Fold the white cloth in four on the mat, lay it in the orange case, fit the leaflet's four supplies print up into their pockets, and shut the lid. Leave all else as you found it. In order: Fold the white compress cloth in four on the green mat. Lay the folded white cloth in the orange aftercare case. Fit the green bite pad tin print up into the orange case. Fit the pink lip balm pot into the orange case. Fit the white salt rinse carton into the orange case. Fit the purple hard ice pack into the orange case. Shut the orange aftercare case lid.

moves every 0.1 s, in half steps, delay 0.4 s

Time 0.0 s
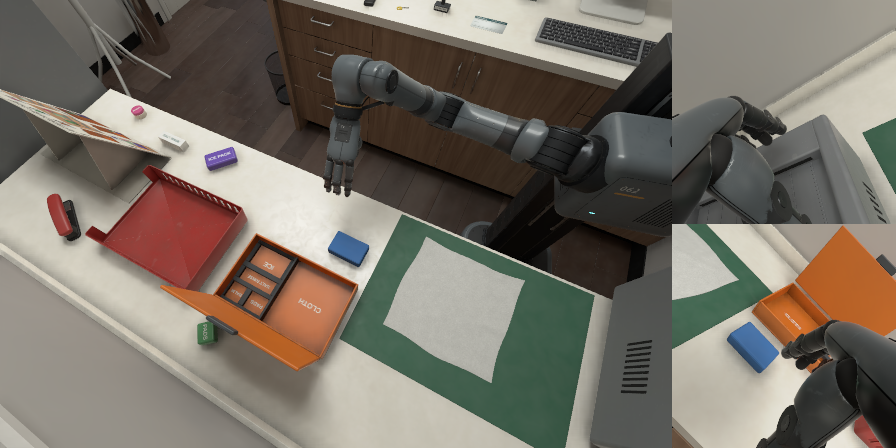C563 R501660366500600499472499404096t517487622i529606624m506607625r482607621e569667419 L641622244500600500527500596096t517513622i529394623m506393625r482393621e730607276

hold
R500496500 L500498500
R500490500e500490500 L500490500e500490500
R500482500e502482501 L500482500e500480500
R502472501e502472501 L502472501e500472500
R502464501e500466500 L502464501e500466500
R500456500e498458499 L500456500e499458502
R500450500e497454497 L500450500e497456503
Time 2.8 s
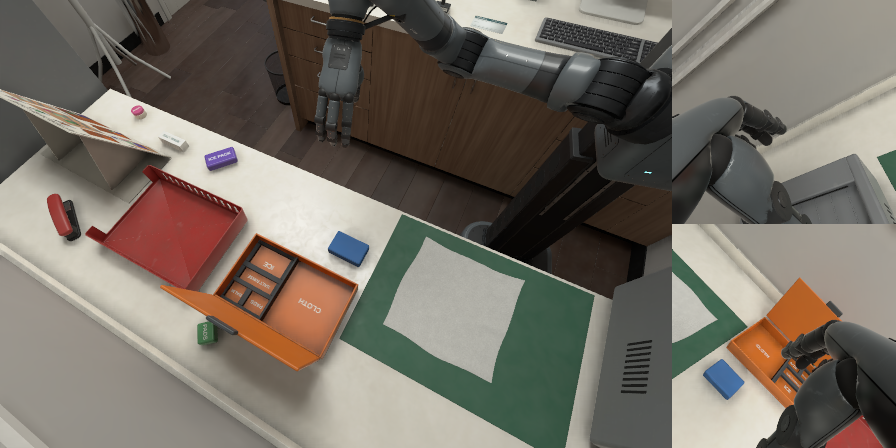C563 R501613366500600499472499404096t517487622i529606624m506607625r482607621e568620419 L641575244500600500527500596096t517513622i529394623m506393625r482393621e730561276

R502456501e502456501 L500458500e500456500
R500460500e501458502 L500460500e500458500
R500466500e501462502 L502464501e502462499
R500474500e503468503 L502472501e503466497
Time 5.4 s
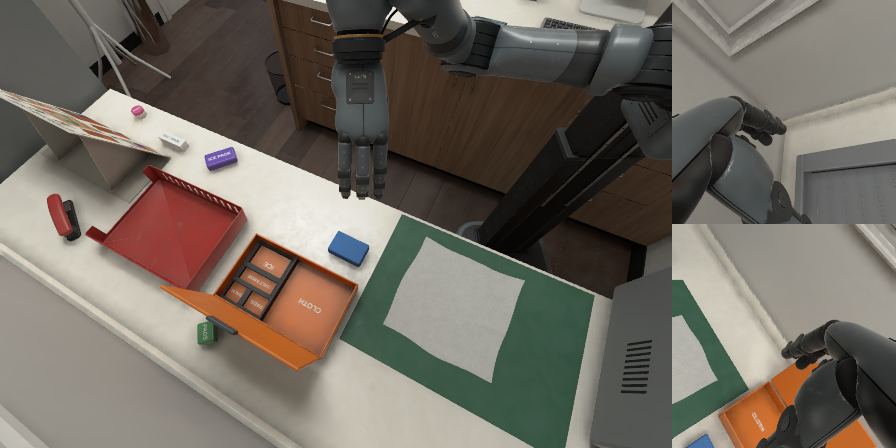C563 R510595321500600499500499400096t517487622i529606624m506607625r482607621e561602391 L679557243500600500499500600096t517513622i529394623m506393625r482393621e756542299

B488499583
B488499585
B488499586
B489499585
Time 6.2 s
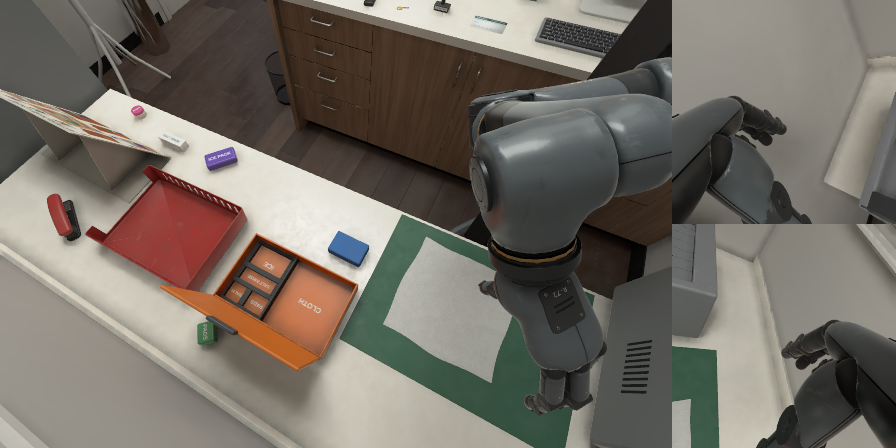C563 R557595254500600499549499413096t517487622i529606623m506607625r482607621e568602337 L742557269500600500450500587096t517513622i529394623m506393625r482393621e783542359

B490499577
B490499572
B491499568
B491499562
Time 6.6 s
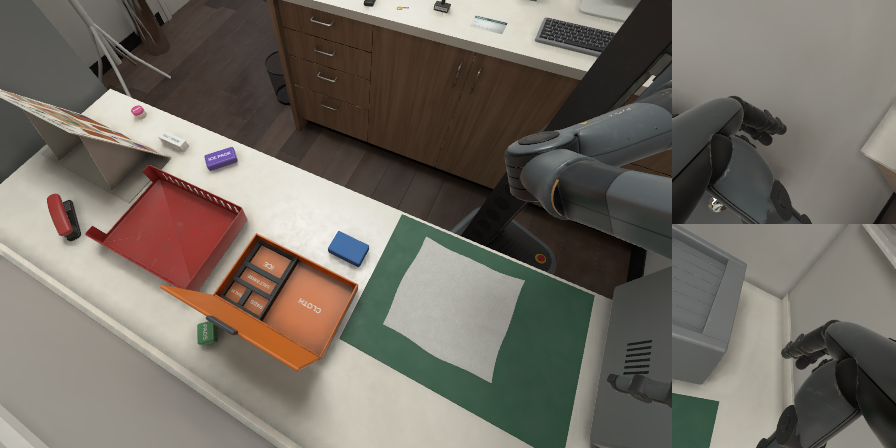C563 R586595234501600500567499425096t517487622i529606623m506607625r482607621e576602320 L764557289500600500433500574096t517513622i529394623m506393625r482393621e784542382

B492499558
B493499552
R498500499 L498498499 B494499546
R498500499 L499500498 B494499539
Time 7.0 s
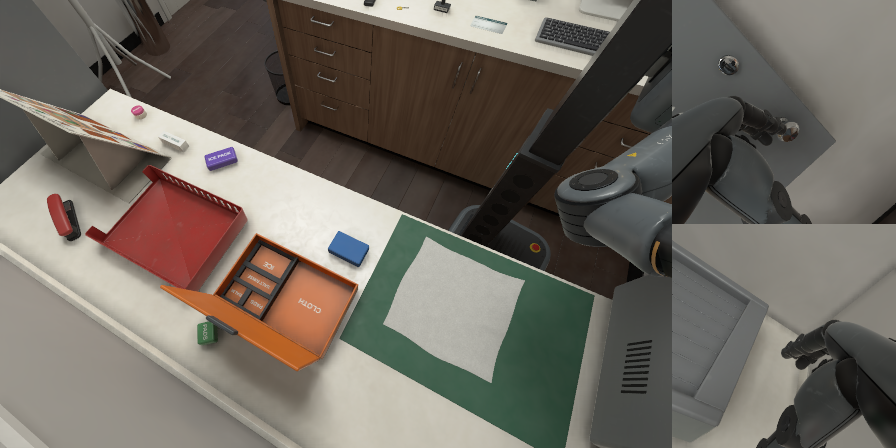C563 R619595221501600500581499442096t517487622i529606623m506607625r482607621e591602303 L781557314500600500418500558096t517513622i529394623m506393625r482393621e780542409

B495499533
B496499527
B498499520
R498500499 B499499512
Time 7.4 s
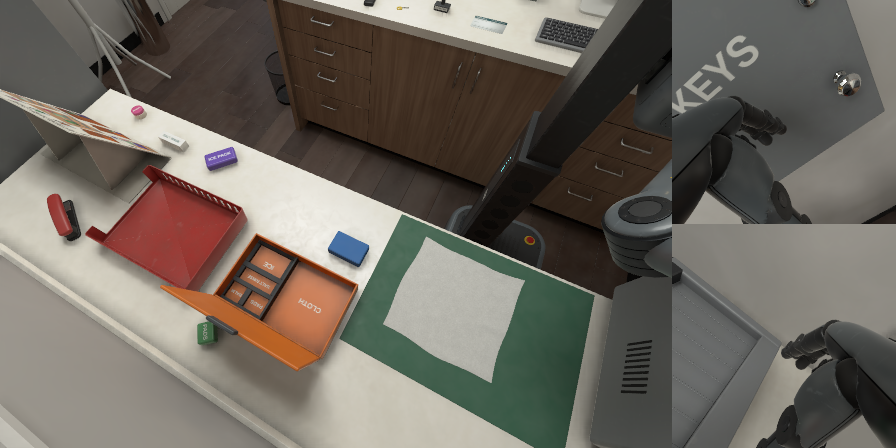C563 R645595216501600500590499456096t517487622i529606623m506607625r482607621e604602292 L789557334500600500410500544096t517513622i529394623m506393625r482393621e773542427

R498500499 L501500498
B496499501
B490499500
B483499499
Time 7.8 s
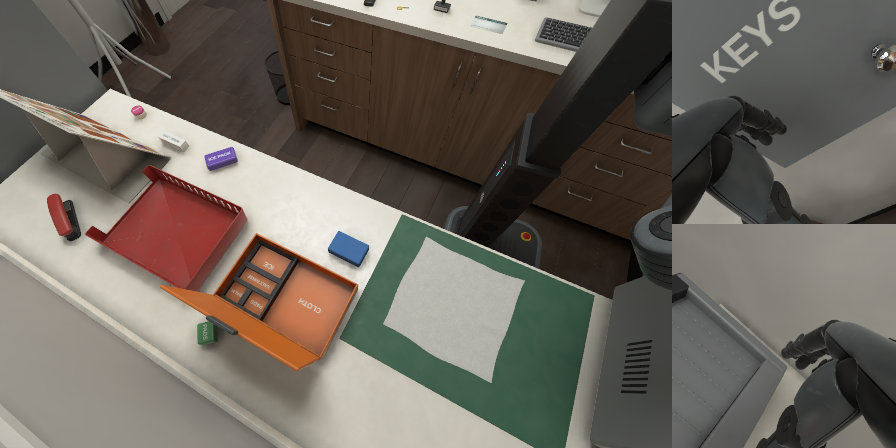C563 R658595215501600500593499463096t517487622i529606623m506607625r482607621e611602288 L792557344500600500407500536096t517513622i529394623m506393625r482393621e768542436

B475500497
B467500495
R491498503 L491496503 B461500495
B455500496
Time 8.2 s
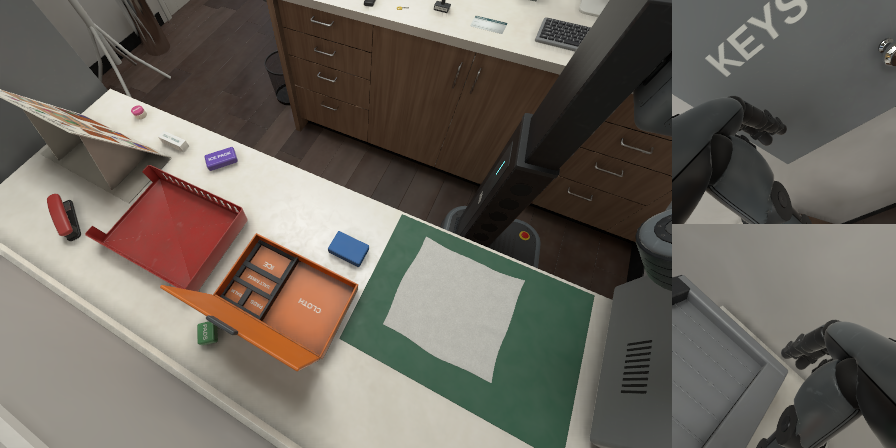C563 R659595215500600500594500465096t517487622i529606623m506607625r482607621e611602288 L792558346500600500406500534096t517513622i529394623m506393625r482393621e766542438

B449500495
B443500495
B439501496
B435501496
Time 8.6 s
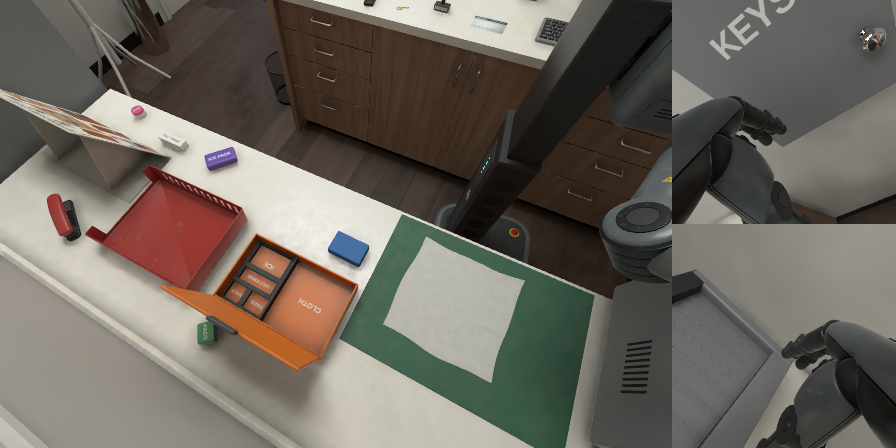C563 R647595220501600500594499465096t517487622i529606623m506607625r482607621e598602292 L779557352500600500406500534096t517513622i529394623m506393625r482393621e753542443

B433501497
B430501499
B429501499
B428501500
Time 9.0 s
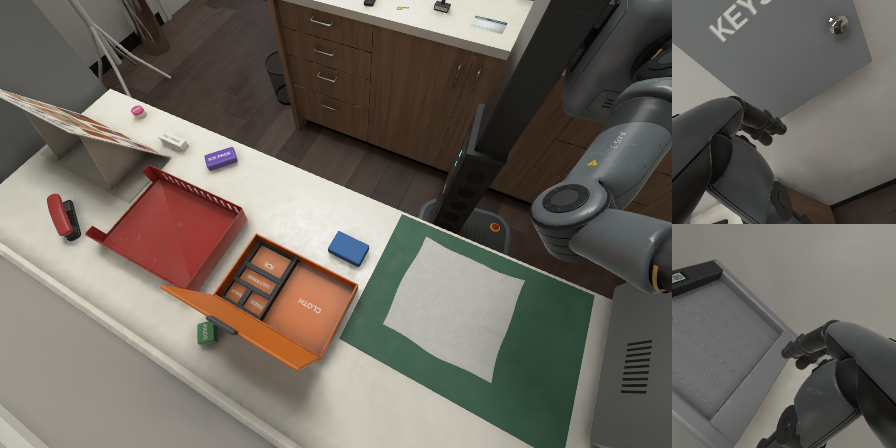C563 R620595230501600500594499465096t517487622i529606623m506607625r482607621e569602303 L753557360500600500406500535096t517513622i529394623m506393625r482393621e724542453

B428501500
B429501501
B431501501
B433500502
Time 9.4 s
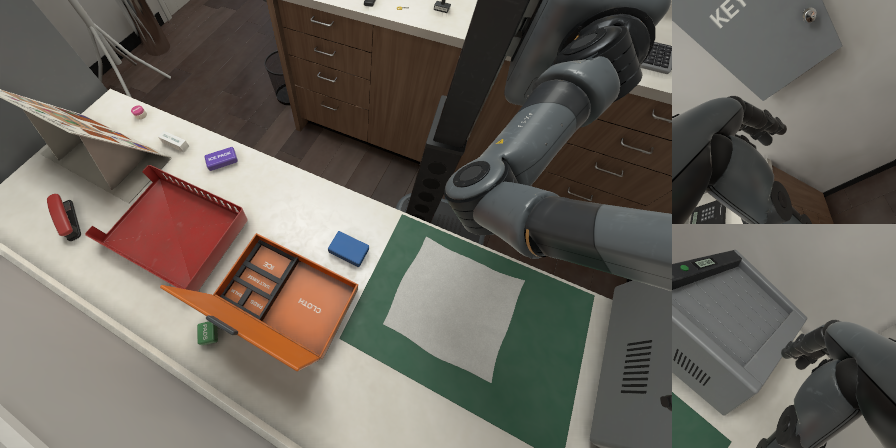C563 R594595239501600500593499464096t517487622i529606623m506607625r482607621e547602312 L727557370500600500406500535096t517513622i529394623m506393625r482393621e703542461

B438500502
B442500501
B447500500
B452500501
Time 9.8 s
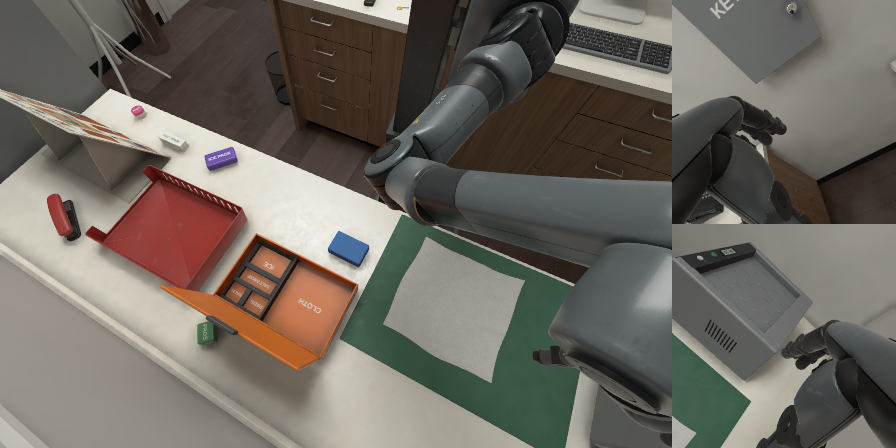C563 R565595250501600500593499464096t517487622i529606623m506607625r482607621e518602323 L698557380500600500406500535096t517513622i529394623m506393625r482393621e674542472

B458500501
B465500500
B472500500
B479500500
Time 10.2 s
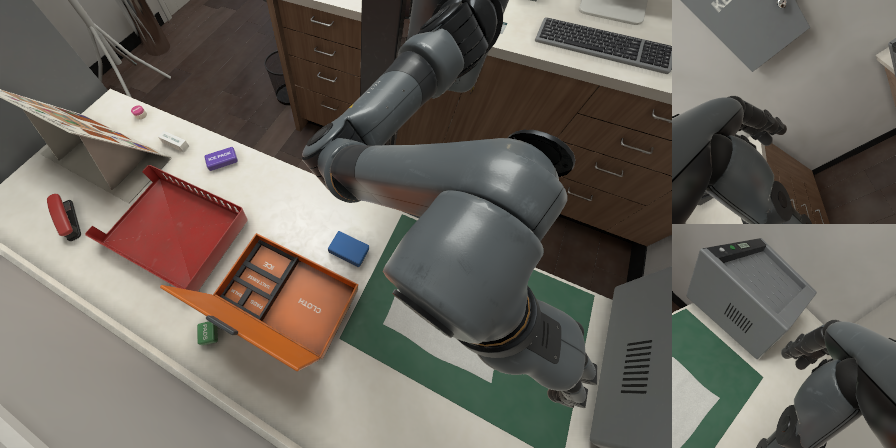C563 R539595261501600500593499464096t517487622i529606623m506607625r482607621e490602334 L672557391500600500406500535096t517513622i529394623m506393625r482393621e646542483

B487500500
B494500500
B499500496
B501500488
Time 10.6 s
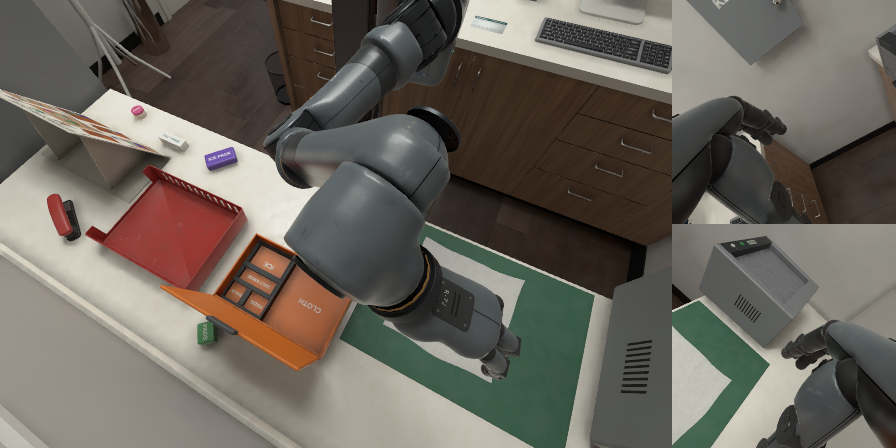C563 R526595265501600500593499464096t517487622i529606623m506607625r482607621e480602338 L659557396500600500406500535096t517513622i529394623m506393625r482393621e635542487

B501500476
B500500466
R492500500 L492498498 B500500457
B500500449
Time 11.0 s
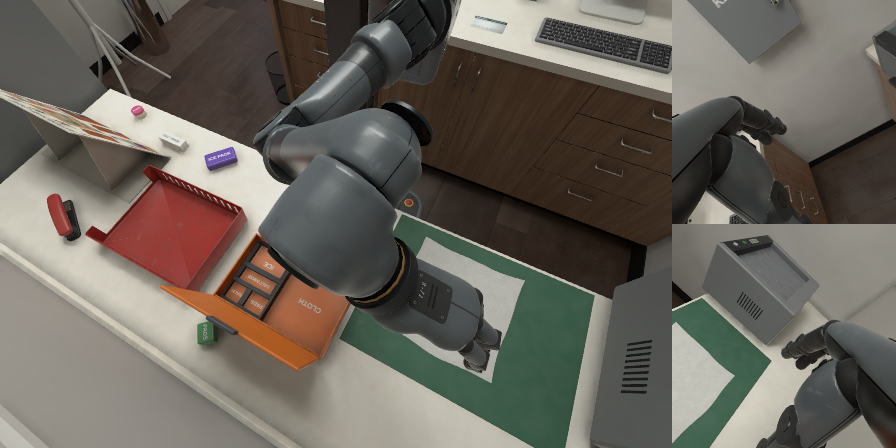C563 R523595267501600500593499464096t517487622i529606623m506607625r482607621e475602339 L657557396500600500407500535096t517513622i529394623m506393625r482393621e633542487

R496500501 B500500441
L501500498 B500500435
B500500430
R498500501 B500500425
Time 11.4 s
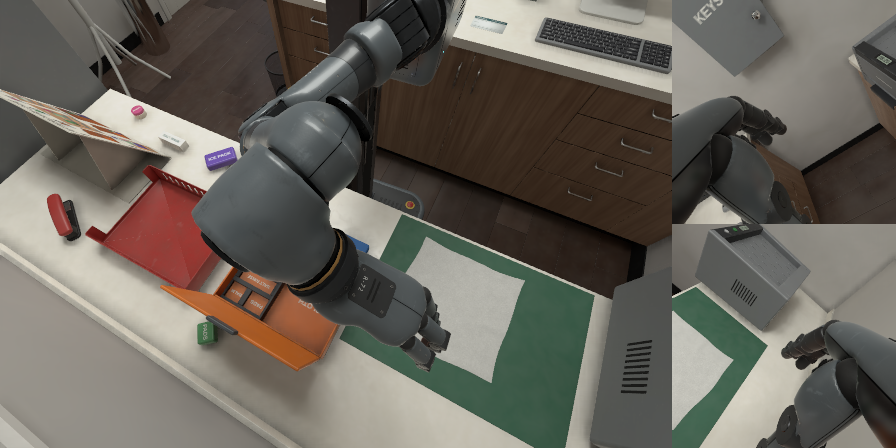C563 R504595269501600500589499454096t517487622i529606623m506607625r482607621e463602347 L651557383500600500411500545096t517513622i529394623m506393625r482393621e637542475

B500500422
B500500419
B500500418
B500500418
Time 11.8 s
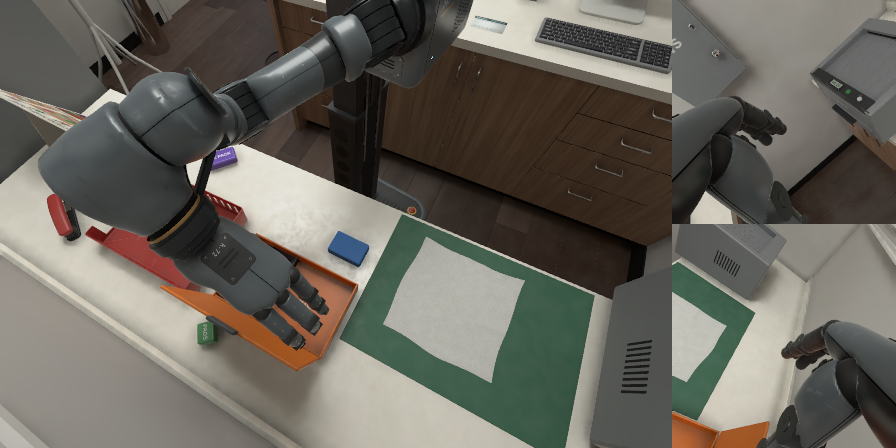C563 R474595276501600500580499440096t517487622i529606623m506607625r482607621e449602359 L638557364500600500420500560096t517513622i529394623m506393625r482393621e640542459

B500500419
B500500422
B500500427
B499500432
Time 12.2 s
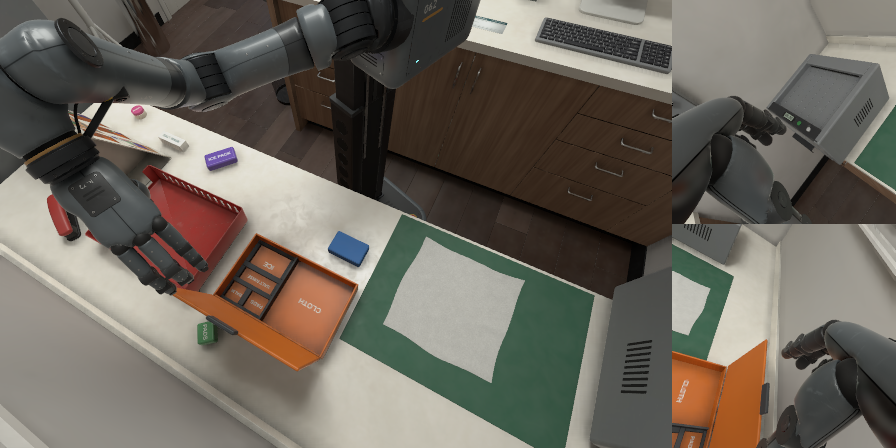C563 R435595296501600500563499423096t517487622i529606623m506607625r482607621e430602382 L615557341500600500436500577096t517513622i529394623m506393625r482393621e640542433

B499500438
R502498501 B500500445
B501500454
R505500497 B500500462
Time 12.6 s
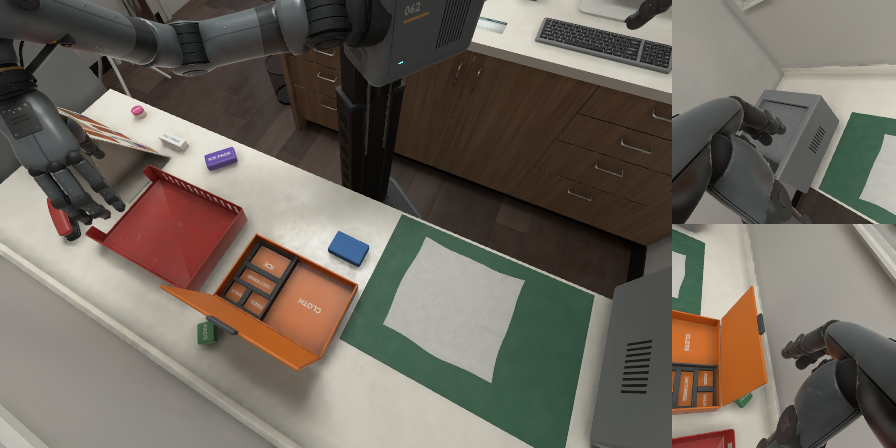C563 R402595323501600499543499410096t517487622i529606623m506607625r482607621e418602408 L589557325500600500456500590096t517513622i529394623m506393625r482393621e634542409

L504500499 B500500472
R502498499 L504500501 B500500482
R502498499 B500500491
L504500501
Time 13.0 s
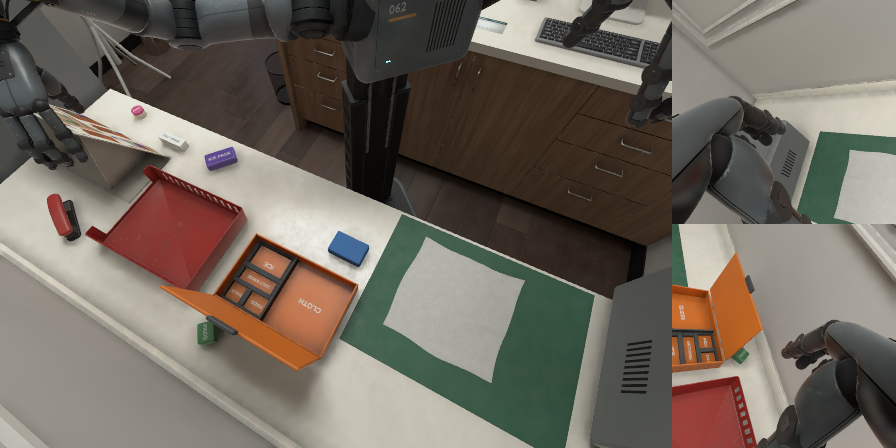C563 R383595347501600499528499404096t517487622i529606623m506607625r482607621e413602428 L567557318500600500472500596096t517513622i529394623m506393625r482393621e626542393

hold
hold
hold
R500500500 L500500500
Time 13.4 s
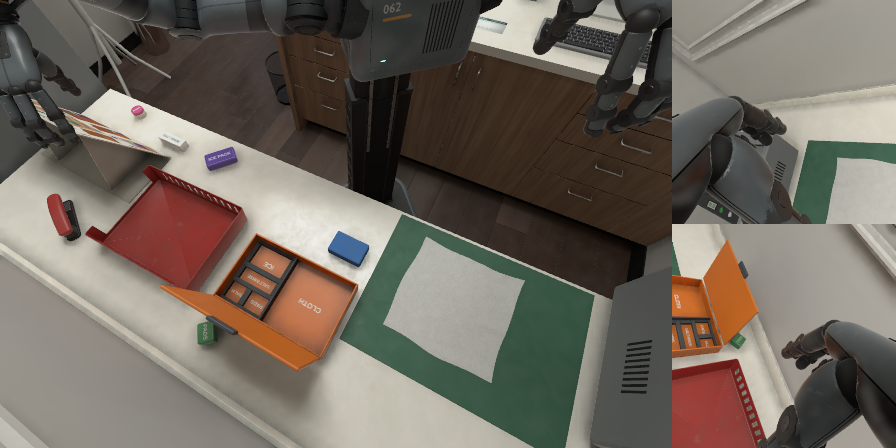C563 R377595356500600499522499402096t517487622i529606623m506607625r482607621e412602435 L559557316500600500478500597096t517513622i529394623m506393625r482393621e622542387

hold
hold
hold
L496504501501500502500
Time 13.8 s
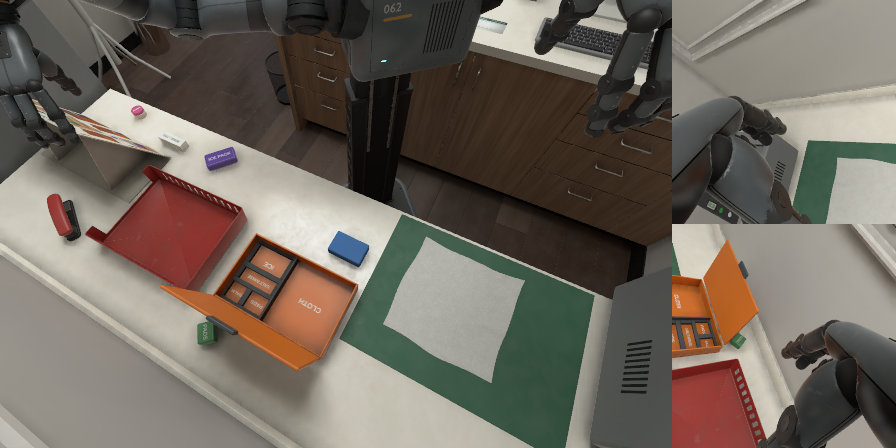C563 R378595356500600499522499402096t517487622i529606623m506607625r482607621e412602435 L560557316500600500478500597096t517513622i529394623m506393625r482393621e623542387

L484510499502502509500
L468520497505506518500
L453528497509508528500e505518489
L437534500512508539500e505520489
L424534505515506548500e508528486
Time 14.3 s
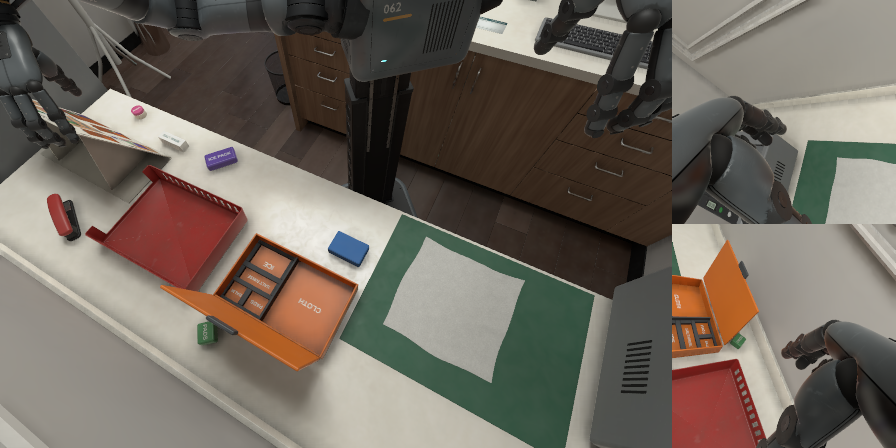C563 R378595356500600499522499402096t517487622i529606623m506607625r482607621e412602435 L559557317499600500478499597096t517513622i529394623m506393625r482393621e623542387

L414532508520504558500e510538480
L407522512526502568500e511546476
L402512513533496579500e513552477
L405496512542490585500e513558477
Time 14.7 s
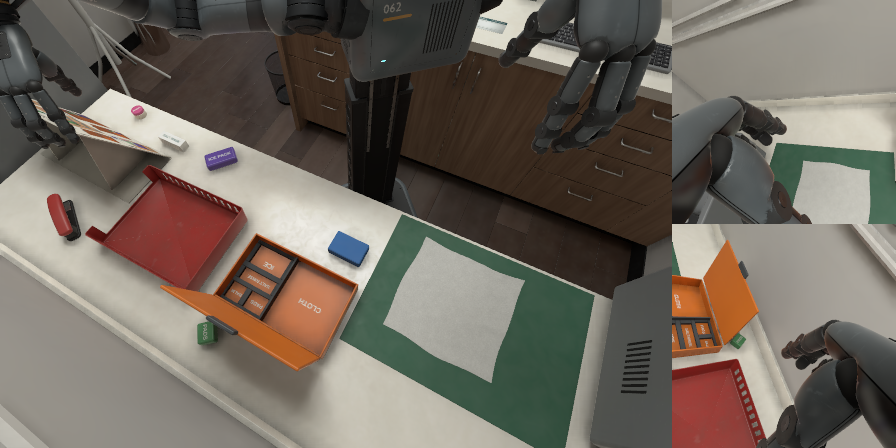C563 R378595356500600499522499402096t517487622i529606623m506607625r482607621e412602435 L549563316480598506484490598096t517513622i529394623m506393625r482393621e623546385

L418478503552484592500e514564479
L434458489563476598500e514570481
L459442469574468601500e513574483
L487430444588462605500e511576484
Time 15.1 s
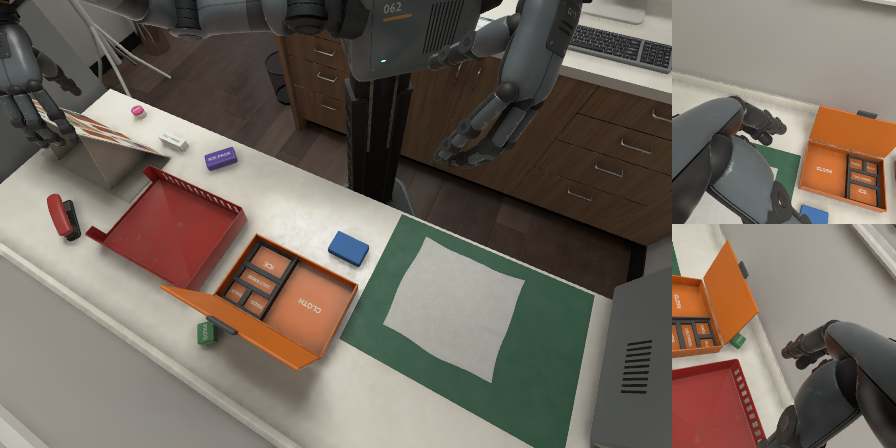C563 R378595356500600499522499402096t517487622i529606623m506607625r482607621e412602435 L524567319431568525497463593096t517513622i529394623m506393625r482393621e625558379

L522424417604458608500e510578488
L556432394619456612500e512572495
L587456375631458616500
L610498366639462616500
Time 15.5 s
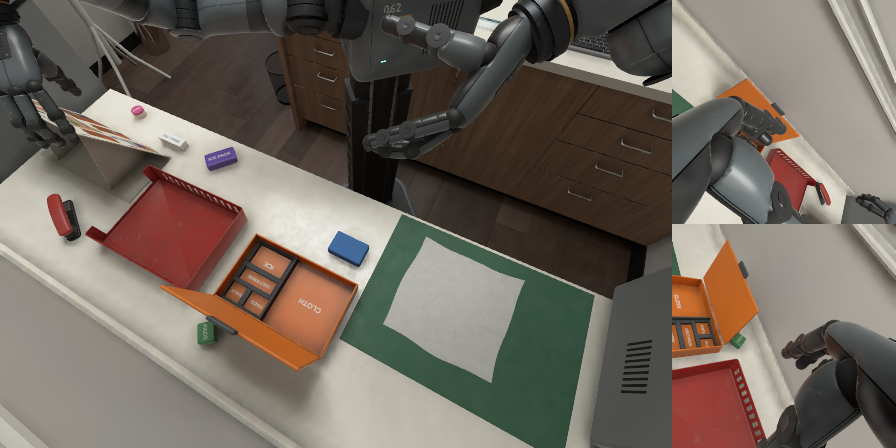C563 R378595356500600499522499402096t517487622i529606623m506607625r482607621e412602435 L511556317403503526517433572096t517513622i529394623m506393625r482393621e627569375

L622546369641466616500
L617594384638470613500
L605636406637472609500
L589664432632472603500e499566510
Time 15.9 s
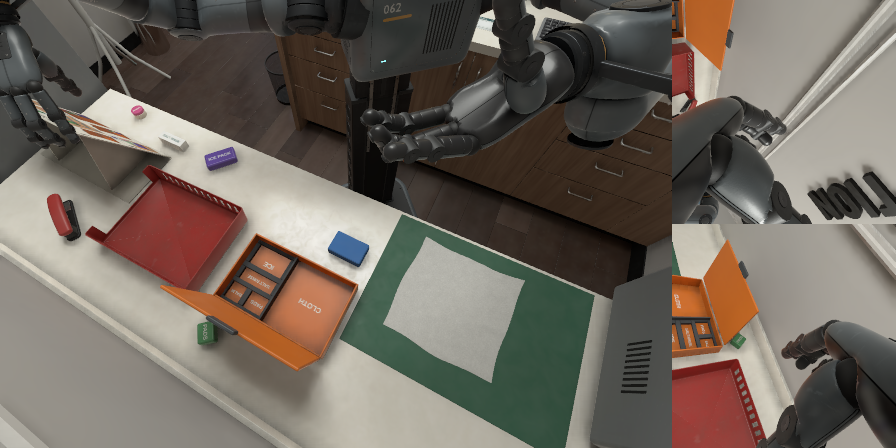C563 R378595356500600499522499402096t517487622i529606623m506607625r482607621e412602435 L523540293435433465565427519096t517513622i529394623m506393625r482393621e629584374

L570682462626470595500e497566512
L556696487619468583500
L553706505613466571500
L555714518603466553500
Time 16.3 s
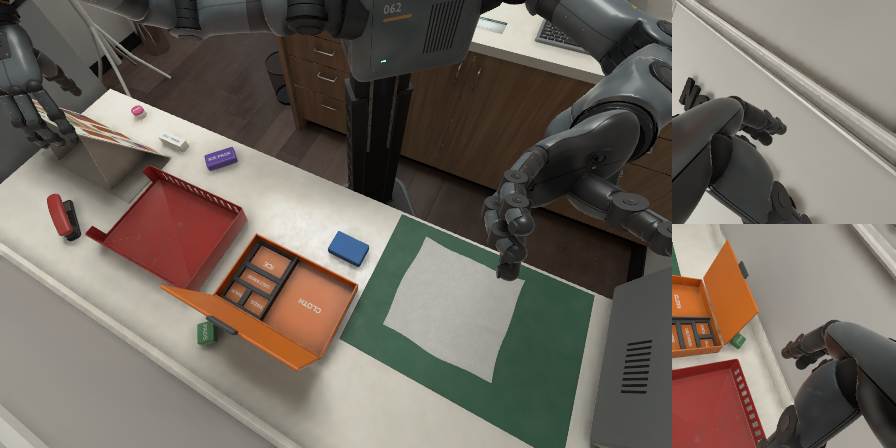C563 R378595356500600499522499402096t517487622i529606623m506607625r482607621e412602435 L549560266496479402600498496096t517513622i529394623m506393625r482393621e630597375

L565720527594466536500
L573714536582468520500
L576700545572472511500
L569668548559478505500
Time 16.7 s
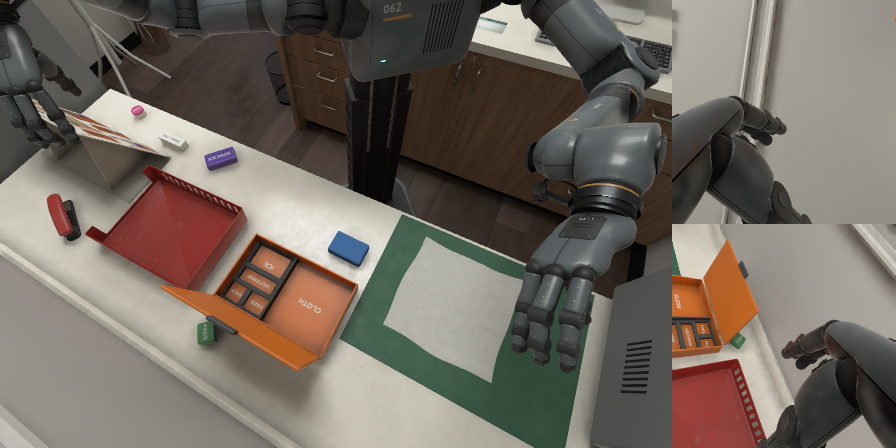C563 R378595356500600499522499402096t517487622i529606623m506607625r482607621e412602435 L563604263504564423579545542096t517513622i529394623m506393625r482393621e629610378

L554622543541486502500
L537578532527490500500
L522542519515494498500
L507514506
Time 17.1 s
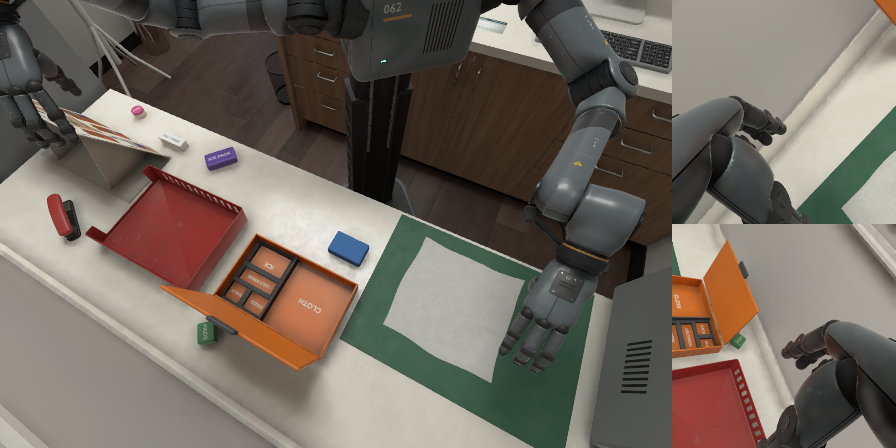C563 R378595356500600499522499402096t517487622i529606623m506607625r482607621e412602435 L578652273500597477557519580096t517513622i529394623m506393625r482393621e630620383

hold
L500498500500500500500
hold
R505504497t500503501i500497501m500497500r500497500 L500500500t500497501i500503501m500503500r500503500
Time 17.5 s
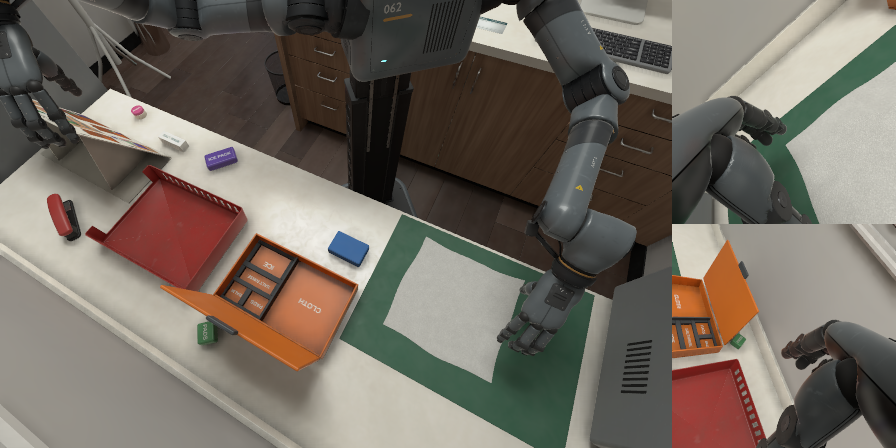C563 R378595356500600499522499402096t517487622i529606623m506607625r482607621e412602435 L587671281500600499550501587096t517513622i529394623m506393625r482393621e630623385

R518524489498504499500t500508502i499492501m500491500r501491500 L500504500t500492502i499508501m500509500r501509500
R536548475496508501500t500511502i499489501m500488500r501488500 L500510500t500489501i499511501m500512500r501512500
R553572461494512500500t500511501i499488500m500488500r501489500 L500512500t500489501i499512500m500512500r501512500
R566586453492514500500t500511500i499489500m500488500r501488500 L501512498t500488500i499511500m500512500r501512500
R573594451490514499500t500509499i500495500m500495500r500495500e529554536 L501510498t500496500i500502500m500502500r501506500
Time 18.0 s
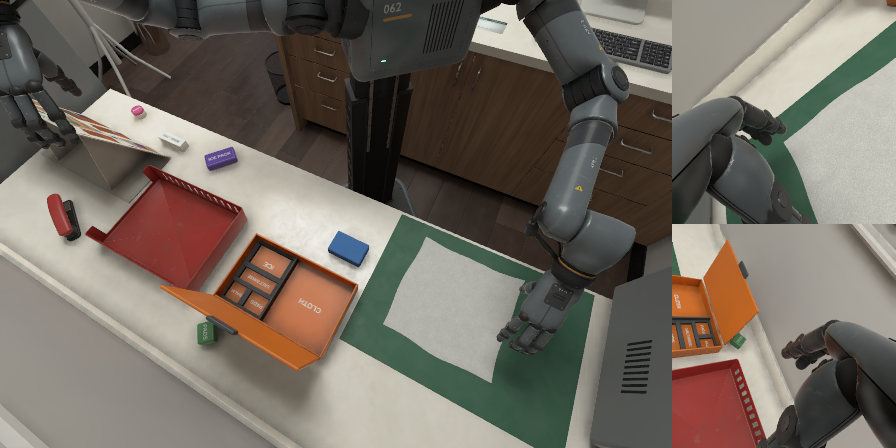C563 R378596356500600499522499402096t517488622i529606624m506607625r482606621e412602435 L587672281500600500550500587096t517512622i529394624m506393625r482394621e630623385

R575596449490516499500t500503500i500495500m500495500r500495500 L498510499t500483501i499509501m500505500r500505500
R575596451490516499500i500500499m500499500r500497500 L498510499t500497500i500503500m500504500
R575594449490516499500t500506500i500495500m500497500 L500512500t500492500i500505500m500503500r500502500
R578592448490514499500t500502500i500499500 L500510500t501481497i499511499m500507499
